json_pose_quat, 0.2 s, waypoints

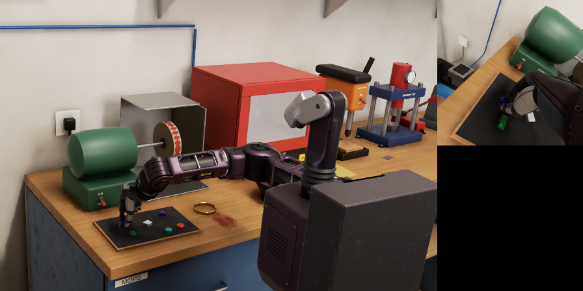R 519 223 41, -1 19 -98, 100 3 0, 3, tips 12 27 105, 13 50 106, 6 36 58, -8 34 52, -18 34 46. Base. Camera -725 710 733, 81 -49 -33, -49 -87 8
{"arm": {"position": [0.519, 0.223, 0.041], "rotation": [0.069, -0.693, -0.715, -0.064], "gripper": 0.003, "thumb": [0.012, 0.027, 0.105], "index": [0.013, 0.050, 0.106], "middle": [0.006, 0.036, 0.058], "ring": [-0.008, 0.034, 0.052], "little": [-0.018, 0.034, 0.046]}, "base": [0.000, 0.000, 0.000]}

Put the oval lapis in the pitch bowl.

{"arm": {"position": [0.519, 0.222, 0.043], "gripper": 0.000, "thumb": [0.013, 0.034, 0.103], "index": [0.014, 0.043, 0.104], "middle": [0.005, 0.036, 0.058], "ring": [-0.009, 0.034, 0.051], "little": [-0.017, 0.034, 0.046]}}
